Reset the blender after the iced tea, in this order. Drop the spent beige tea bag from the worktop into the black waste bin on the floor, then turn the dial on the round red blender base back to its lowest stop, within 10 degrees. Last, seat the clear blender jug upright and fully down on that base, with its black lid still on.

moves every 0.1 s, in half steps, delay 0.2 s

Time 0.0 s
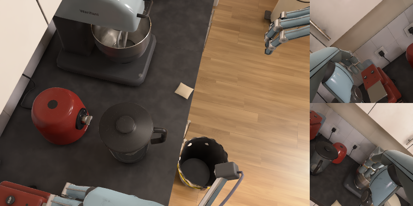C565 R578623336500600500403500526108t516523626i525655627m507655627r489656622l472656603e646644331 L482623258500600500597500474108t516477626i525345627m506345627r489344622l472344603e534619187

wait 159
R497514503500502503500t500507500i500492500m500492500r500492500l501496503
R495534509503502505500t500509502i500488500m500488500r500488500l501491503e531532501
R492560517505504510500t500511500i500488500m500488500r500488500e548554500
R487580523504506514500t500510500i500488500m500488500r500488500l499488500e563570495 L501498499
R484594526504506517500t500512500i500488500m500488500r500488500l499489499e573574485
R483598528505506518500i500489500m500489500r500489500l500489499
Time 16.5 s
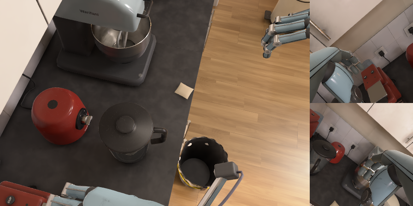C565 R577631338496600502404495527097t516531628i525644627m506644627r489645622l473647607e653650331 L482623258500600500597500474108t516477626i525345627m506345627r489344622l472344603e534619187

R485602529505506518500i500495500m500495500r500495500l500496499
R485602529505506518500t500505498i500497500m500497500r500497500l500498500
R483602528505506518500t500504500r500499500
R480600528507508517500t500505500e538568467 Le500498500
R470596527505508510500t500501500i500498500m500499500l500499500
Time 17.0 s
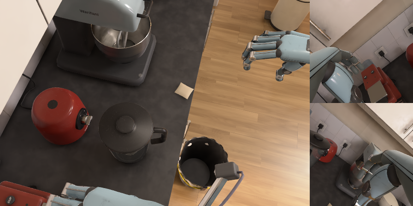C565 R571658347480598507408479532072t516543628i525631627m506632627r489632622l473635606e670672325 L482623258500600500597500474108t516477626i525345627m506345627r489344622l472344603e534619187

R462592528500508503500t500503500i500497500m500498500
R449586530497510495500i500501500m500499500
R438582530495510488500i500501500m500501500
R432580531493510483500i500502500m500501500
R434580532493510483500
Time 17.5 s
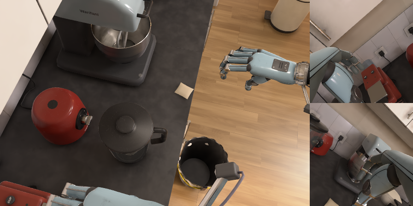C565 R562684355475596510412473539065t516547628i525628627m506629627r489631622l472634606e673682322 L482623258500600500597500474108t516477626i525345627m506345627r489344622l472344603e534619187

R434580532493510483500e433452539
R432580531493512483500e424442537
R435576530494512486500e419434530
R441568527495510488500
R456550522498506490500
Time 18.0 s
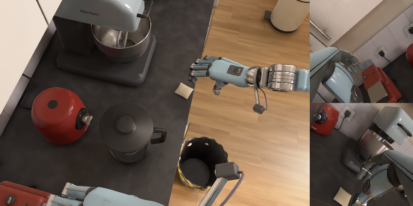C565 R543707362492600504413491548066t516548628i525630627m506630627r489631622l472634606e655670333 L482623258500600500597500474108t516477626i525345627m506345627r489344622l472344603e534619187

R473530516500504494500
R489512509500504497500
hold
hold
R500500500
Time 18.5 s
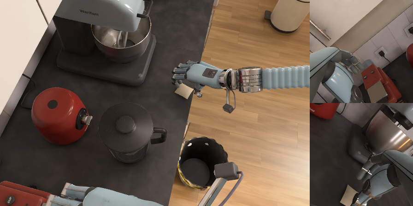C565 R533720367501600501415501553066t516548628i525630627m506630627r489631622l472634606e638654335 L482623258500600500597500474108t516477626i525345627m506345627r489344622l472344603e534619187

hold
hold
R500498500
hold
hold
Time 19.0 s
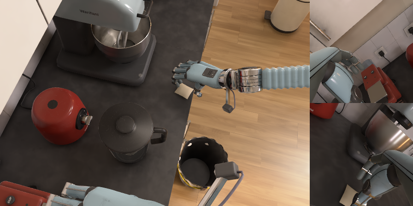C565 R534720367501600501415500553066t516548628i525630627m506630627r489631622l472634606e637653335 L482623258500600500597500474108t516477626i525345627m506345627r489344622l472344603e534619187

hold
hold
hold
hold
hold
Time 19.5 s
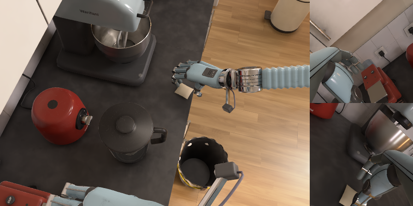C565 R533720368501600501415500553066t516548628i525630627m506630627r489631622l472634606e637653335 L482623258500600500597500474108t516477626i525345627m506345627r489344622l472344603e534619187

hold
hold
hold
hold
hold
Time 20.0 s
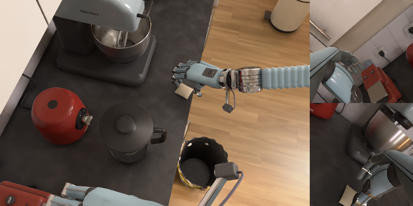C565 R533720367501600501415500553066t516548628i525630627m506630627r489631622l472634606e637653335 L482623258500600500597500474108t516477626i525345627m506345627r489344622l472344603e534619187

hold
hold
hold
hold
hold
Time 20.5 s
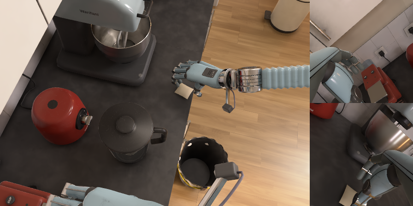C565 R533720367501600501415500553066t516548628i525630627m506630627r489631622l472634606e637653335 L482623258500600500597500474108t516477626i525345627m506345627r489344622l472344603e534619187

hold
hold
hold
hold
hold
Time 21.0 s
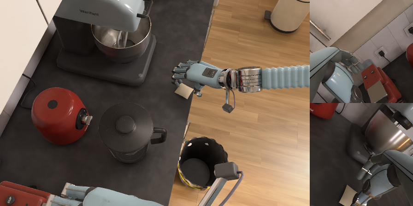C565 R533720367501600501415500553066t516548628i525630627m506630627r489631622l472634606e637653335 L482623258500600500597500474108t516477626i525345627m506345627r489344622l472344603e534619187

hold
R497508503t500501500i500499500m500499500r500499500l500499500
R496518510
R491530519e447442487
R491540522501502501500e428432481
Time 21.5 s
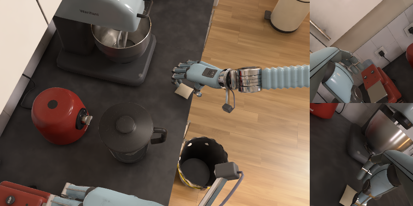C565 R533720368501600501415500553066t516548628i525630627m506630627r489631622l472633606e636652335 L482623258500600500597500474108t516477626i525345627m506345627r489344622l472344603e534619187

R492540515e441466488
R496534507500500500500e466502499
R499524504
R500512500
R501504499500500500500
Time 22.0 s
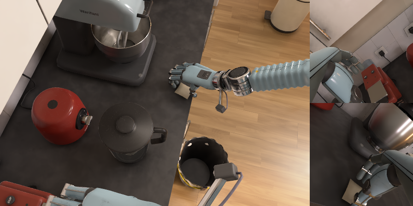C565 R531730372501600501416500554064t516549628i525629627m506629627r489630622l472633606e622642333 L482623258500600500597500474108t516477626i525345627m506345627r489344622l472344603e534619187

hold
hold
Rt500506500i500494501m500494500r500494500l500494500
Rt500512499i500487500m500488500r500488500l500488500
Rt500512499m500488500r500488500l500488500
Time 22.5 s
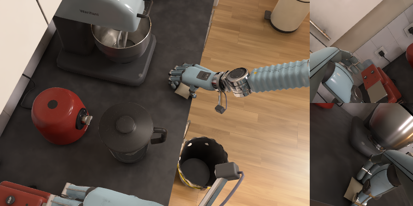C565 R531732372500600501416499553064t516549628i525629627m506629627r489630622l472633606e622643333 L482623258500600500597500474108t516477626i525345627m506345627r489344622l472344603e534619187

Rt500512499i500488500m500488500r500488500l500488500
Rt499500500i500499500m500499500r500496500l500497500
Rt500502500i500498500r500499500
Rt500504500i500498500m500500499r500499500
Rt500506500i500497500
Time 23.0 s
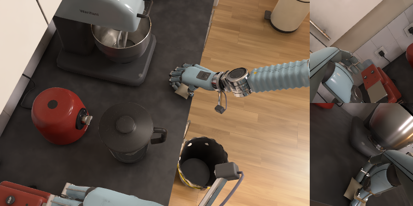C565 R531732372500600501415499553044t516559627i525620627m506619628r489616622l472617606e622643333 L482623258500600500597500474108t516477626i525345627m506345627r489344622l472344603e534619187

Rt500507500i500495501m500497500r500499500l500499500
R503496497i499495500
R505488494
R505472491m500497500l500499500
R506460487m500497499
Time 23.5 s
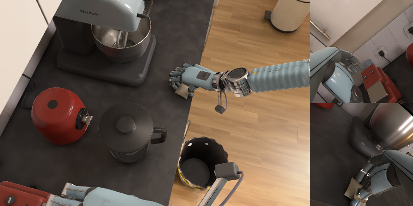C565 R531731372500600501415500553042t516561628i525619627m506620627r489616622l472618606e622643333 L482623258500600500597500474108t516477626i525345627m506345627r489344622l472344603e534619187

R508458485
R508462485500500500500e570576520
R505474486e550574516
R504482490
R501490493
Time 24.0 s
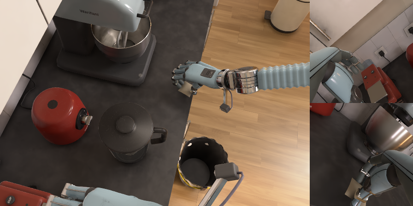C565 R533722369500600501416500554040t516561628i524618627m506618627r489616622l472617606e635651335 L482623258500600500597500474108t516477626i525345627m506345627r489344622l472344603e534619187

L500500497
hold
hold
hold
hold
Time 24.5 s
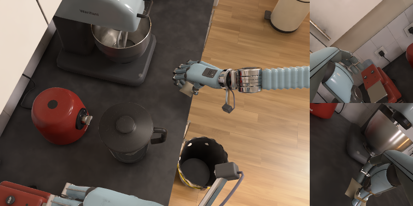C565 R533720368501600501416500554040t516562628i524618627m506618627r489616622l472617606e638656336 L482623258500600500597500474108t516477626i525345627m506345627r489344622l472344603e534619187

hold
hold
hold
hold
hold
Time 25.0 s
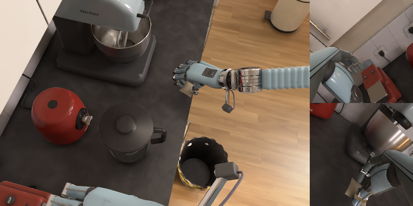C565 R533720368500600501416500554040t516562628i524618627m506618627r489616622l472617606e638656336 L482623258500600500597500474108t516477626i525345627m506345627r489344622l472344603e534619187

hold
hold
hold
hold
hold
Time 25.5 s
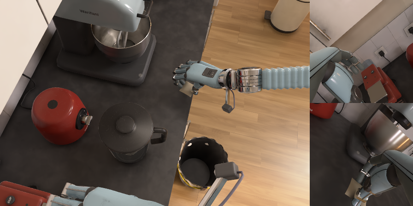C565 R533720368500600501416500554040t516562628i524618627m506618627r489616622l472617606e638656336 L482623258500600500597500474108t516477626i525345627m506345627r489344622l472344603e534619187

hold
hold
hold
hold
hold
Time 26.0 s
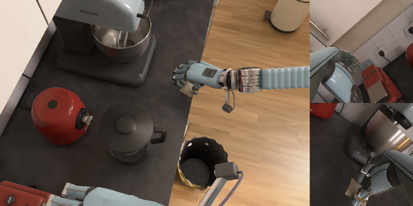C565 R533720368500600501416500554040t516562628i524618627m506618627r489616622l472617606e638656336 L482623258500600500597500474108t516477626i525345627m506345627r489344622l472344603e534619187

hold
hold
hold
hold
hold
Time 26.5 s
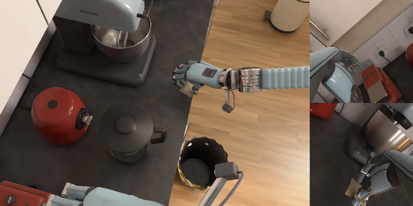C565 R533720368500600501416500554040t516562628i524618627m506618627r489616622l472617606e638656336 L482623258500600500597500474108t516477626i525345627m506345627r489344622l472344603e534619187

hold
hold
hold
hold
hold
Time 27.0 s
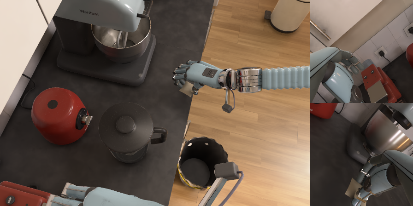C565 R533720368500600501416500554040t516562628i524618627m506618627r489616622l472617606e638656336 L482623258500600500597500474108t516477626i525345627m506345627r489344622l472344603e534619187

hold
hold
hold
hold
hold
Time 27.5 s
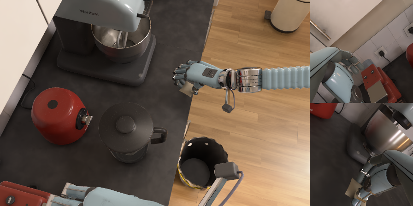C565 R533720368500600501416500554040t516562628i524618627m506618627r489616622l472617606e638656336 L482623258500600500597500474108t516477626i525345627m506345627r489344622l472344603e534619187

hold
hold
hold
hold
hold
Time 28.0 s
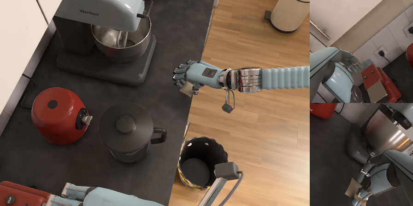C565 R533720368500600501416500554040t516562628i524618627m506618627r489616622l472617606e638656336 L482623258500600500597500474108t516477626i525345627m506345627r489344622l472344603e534619187

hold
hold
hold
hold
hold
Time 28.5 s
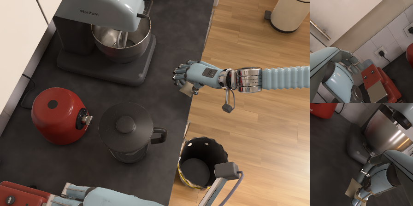C565 R533720368500600501416500554040t516562628i524618627m506618627r489616622l472617606e638656336 L482623258500600500597500474108t516477626i525345627m506345627r489344622l472344603e534619187

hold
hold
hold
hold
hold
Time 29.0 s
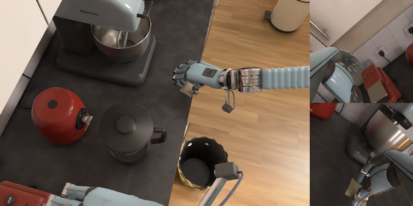C565 R533720368500600501416500554040t516562628i524618627m506618627r489616622l472617606e638656336 L482623258500600500597500474108t516477626i525345627m506345627r489344622l472344603e534619187

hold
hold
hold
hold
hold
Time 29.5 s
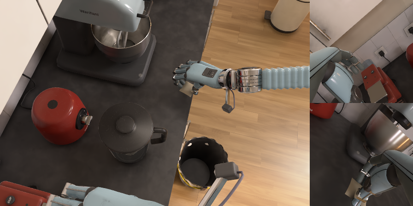C565 R533720368500600501416500554040t516562628i524618627m506618627r489616622l472617606e638656336 L482623258500600500597500474108t516477626i525345627m506345627r489344622l472344603e534619187

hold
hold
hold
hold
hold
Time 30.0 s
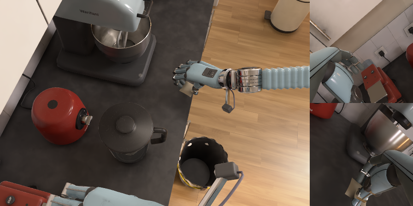C565 R533720368500600501416500554040t516562628i524618627m506618627r489616622l472617606e638656336 L482623258500600500597500474108t516477626i525345627m506345627r489344622l472344603e534619187

Rt501505499i500496500m500498500r500499500l500499500
hold
hold
Rt501506500i500495500m500497500r500499500l500498500
hold
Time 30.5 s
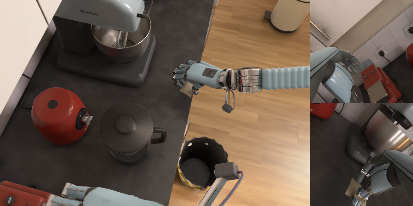C565 R533720368500600501416500554039t516562627i525618627m506618627r489616622l472617606e638656336 L482623258500600500597500474108t516477626i525345627m506345627r489344622l472344603e534619187

hold
hold
hold
hold
R503500500
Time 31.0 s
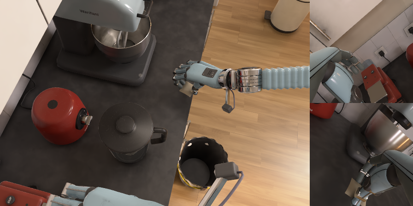C565 R533720368500600501416500554038t517563627i525617627m506617627r489615622l472615606e638656336 L482623258500600500597500474108t516477626i525345627m506345627r489344622l472344603e534619187

R515502498496498502500
R534504495492498503500
R560508493486496506500
R582512490481496510500
R592516491479496511500
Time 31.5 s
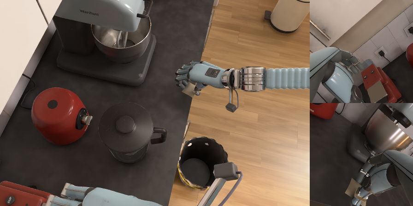C565 R537720367499600498415500553037t517563628i525617627m506617627r489615622l472615606e643662336 L482623258500600500597500474108t516477626i525345627m506345627r489344622l472344603e534619187

R590524490481494510500e587554457
R571542486485494505500e563540463
R550560483490496502500e538534472
R530580481494498497500e522528482
R517594481498498496500 L499500499
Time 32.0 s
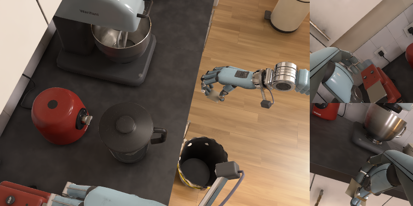C565 R559726364491598481413501549037t517563628i525617627m506617627r489615622l472615606e666680327 L482623259500600500597500474108t516477626i525345627m506345627r489344622l472344603e534619187

R510596482501498493500
R509596481501498493500
R510596480501498493500
R512596481501498493500
R510596482503498494500
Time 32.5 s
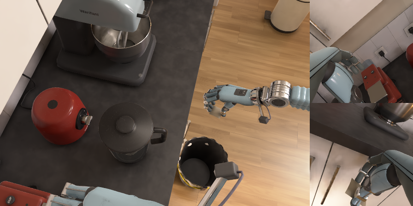C565 R564752358495598479412506547037t517563628i525617627m506617627r489615622l472615606e668690324 L482623258500600500597500474108t516477626i525345627m506345627r489344622l472344603e534619187

R512596481503498494500t499505499m500497500r500499500
R512596481503498494500
R510596482503498494500
R512596481501498493500
R512596481501498493500
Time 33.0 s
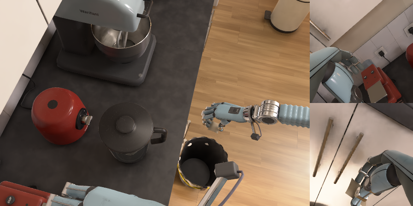C565 R568779353502598481411510545037t516563627i525617627m506617628r489615622l472615606e665703320 L482623258500600500597500474108t516477626i525345627m506345627r489344622l472344603e534619187

R512596481503498494500
R510596482503498494500
R510596482501498493500
R510594482501498493500
R510592482503498494500
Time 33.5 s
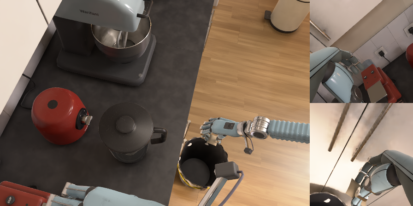C565 R571807348508598482411515543037t516563627i525617627m507617628r489615622l472615606e659717315 L482623258500600500597500474108t516477626i525345627m506345627r489344622l472344603e534619187

R511584485503498494500
R508562488
R505540491501500499500
R503520497
Rt501503500i500497500m500498500
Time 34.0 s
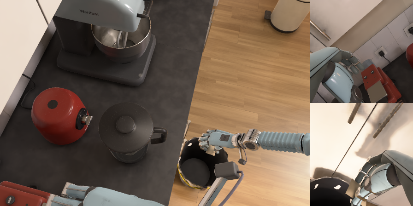C565 R574830344514598483411520541037t516563627i525617627m507617628r489615622l472615606e648725313 L482623258500600500597500474108t516477626i525345627m506345627r489344622l472344603e534619187

Rt500501500i500499500m500499500
Rt500499500i500501500m500501500r500501500l500501500
R501500499t500497500i500503500m500503500r500504500l500504500
Rt500495501i500505500m500505500r500506500l500506500
Rt500490501i500509500m500509500r500510500l500513500
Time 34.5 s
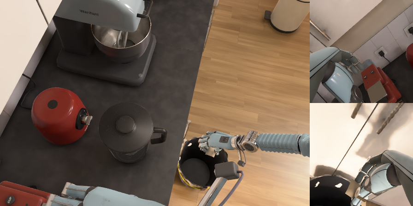C565 R574833344514598484411520542039t516562627i525617627m507617628r489615622l472615606e646726313 L482623258500600500597500474108t516477626i525345627m506345627r489344622l472344603e534619187

Ri500507500m500506500
Rt500495500i500503500
hold
hold
hold
